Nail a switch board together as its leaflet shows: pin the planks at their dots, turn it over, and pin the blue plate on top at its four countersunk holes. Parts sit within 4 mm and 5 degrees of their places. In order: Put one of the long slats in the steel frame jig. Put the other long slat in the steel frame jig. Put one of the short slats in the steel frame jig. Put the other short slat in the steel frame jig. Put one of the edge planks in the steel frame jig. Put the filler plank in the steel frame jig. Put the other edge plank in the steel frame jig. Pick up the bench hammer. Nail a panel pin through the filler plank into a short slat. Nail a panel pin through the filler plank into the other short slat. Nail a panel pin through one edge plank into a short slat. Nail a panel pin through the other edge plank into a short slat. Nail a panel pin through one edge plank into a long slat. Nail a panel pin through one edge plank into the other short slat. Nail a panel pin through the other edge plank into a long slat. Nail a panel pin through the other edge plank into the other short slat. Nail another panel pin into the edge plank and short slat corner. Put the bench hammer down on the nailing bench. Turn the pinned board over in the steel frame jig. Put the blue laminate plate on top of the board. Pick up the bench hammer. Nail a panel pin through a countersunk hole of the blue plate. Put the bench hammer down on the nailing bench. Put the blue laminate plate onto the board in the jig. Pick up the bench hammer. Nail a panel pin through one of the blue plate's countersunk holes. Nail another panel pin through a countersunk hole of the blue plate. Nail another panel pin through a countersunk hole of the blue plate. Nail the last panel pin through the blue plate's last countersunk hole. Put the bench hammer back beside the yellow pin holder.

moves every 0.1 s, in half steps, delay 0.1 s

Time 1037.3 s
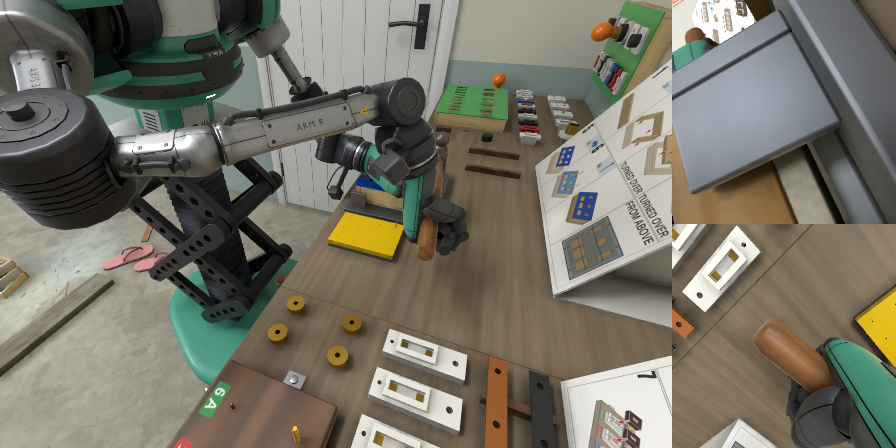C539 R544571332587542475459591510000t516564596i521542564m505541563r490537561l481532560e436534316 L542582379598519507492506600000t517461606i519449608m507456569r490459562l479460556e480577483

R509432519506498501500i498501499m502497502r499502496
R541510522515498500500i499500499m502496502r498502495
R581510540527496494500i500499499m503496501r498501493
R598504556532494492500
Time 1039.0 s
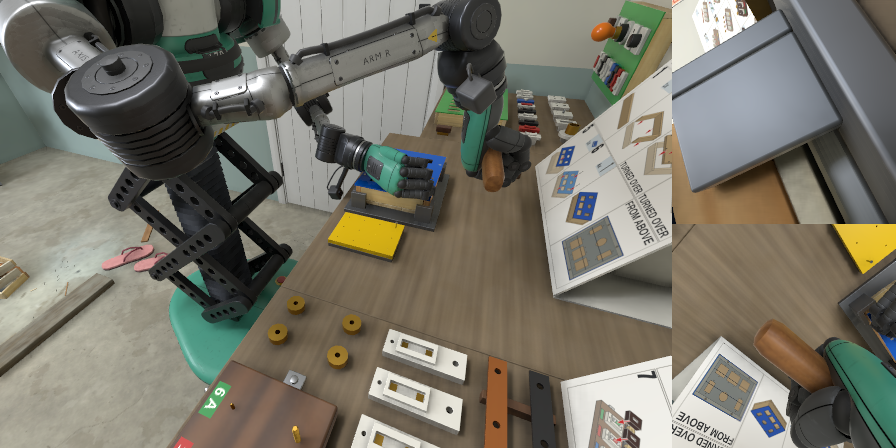C539 R562556344590540485464590522000t515564596i521542564m505540562r491536561l481532560e451528325 L542582379598519506492506600000t517460606i519449608m507456569r490459562l479460556e480577483

R421482457484504511500e451480457
R447486470490504507500
R473494486
R490570487
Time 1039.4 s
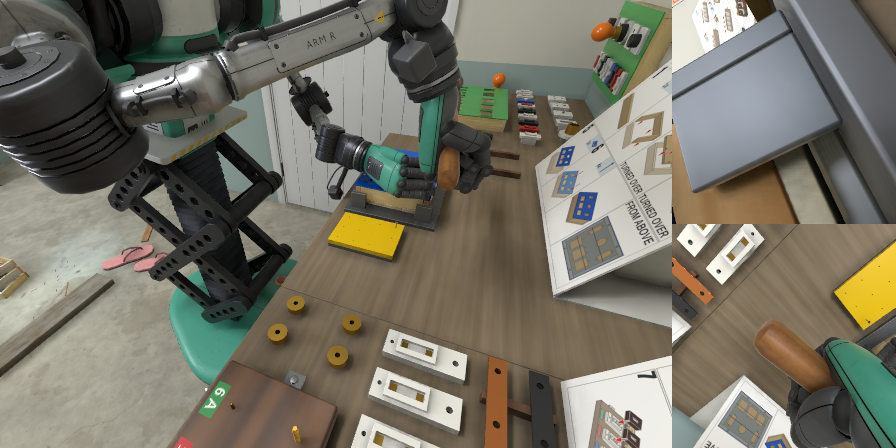C539 R546553335588542477459591510000t515564596i521542564m505540562r490536561l481532560e441525316 L542582379598519506492506600000t517460606i519449608m507456569r490459562l479460556e480577483

R490700474
R487666479
R499444506
R508310526i499500500m500500502r499503498
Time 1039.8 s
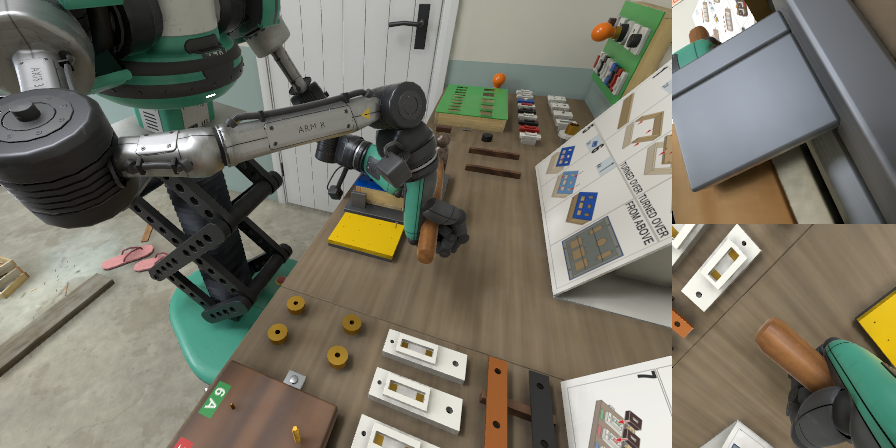C539 R544579331587543476459591511000t516564596i521542564m505540562r491535561l481531560e436535316 L542582379598519507492506600000t517461606i519449608m507456569r490459562l479460556e480577483

R507368523m500499502r499503497
R521484518510498502500i498501500
R565516531520496498500m501497502r499502496
R597508549529496493500m502496502r499502495
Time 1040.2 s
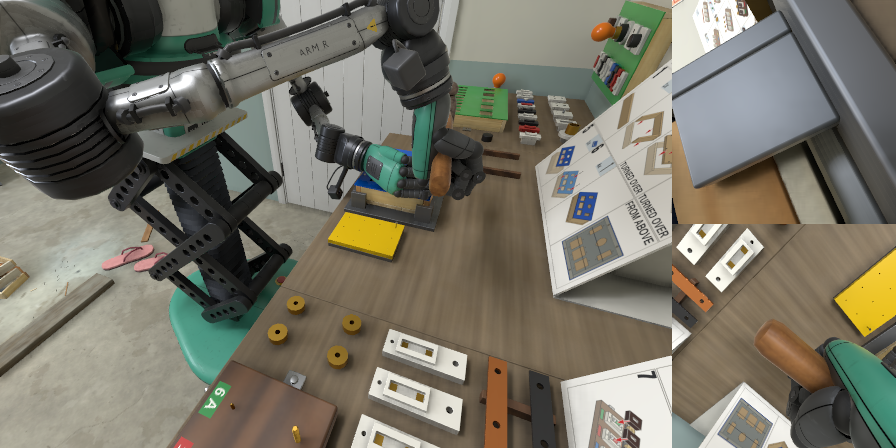C539 R546556335588542477459591510000t515564596i520542563m505541563r490537561l481532560e440527316 L542582379598519506492506600000t517460606i519449608m507456569r490459562l479460556e480577483

R601504557532496492500i501500500r499501493
R585502550529496493500
R562500538525496493500
R538498523518496495500
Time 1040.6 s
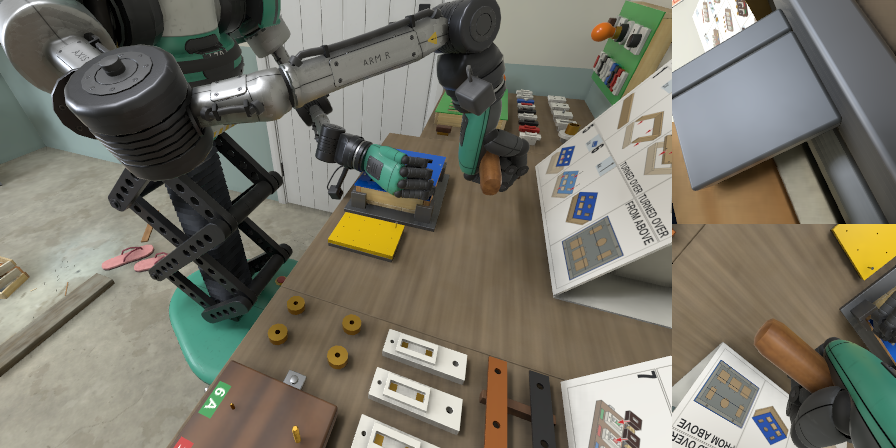C539 R565558345590541486462589524000t516564596i520542563m505540562r490536561l481532560e454529328 L542582379598519506492506600000t517461606i519449608m507456569r490459562l479460556e480577483

R518498510
hold
hold
hold
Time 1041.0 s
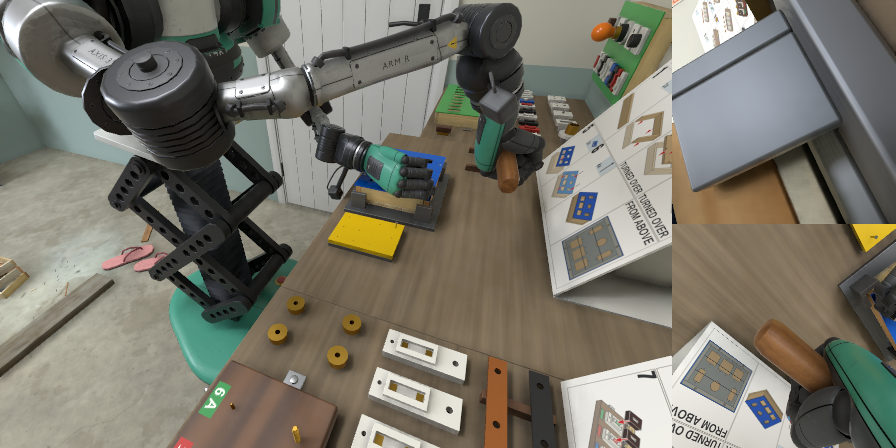C539 R570558348591540490464589528000t516564596i520542563m505540562r490536561l481532560e457529332 L542582379598519506492506600000t517461606i519449608m507456569r490459562l479460556e480577483

R497498501 L500502500
L500500500
L500498500
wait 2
Lt500499500i500501500
Lt499500500i500500501
Lt500501500i500499500
Lt500502500i500498500
